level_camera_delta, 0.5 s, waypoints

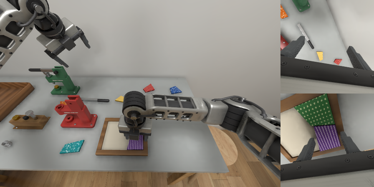R -15 442 191, 1 100 0, 99 -1 -11, 66. L -265 201 432, -3 86 51, 64 -37 67, 110. Base. Head 3 45. Camera 483, 0 70 71, 100 0 0

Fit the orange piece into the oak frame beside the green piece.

R534436537520500511500 L420563476492472494453 B500500500
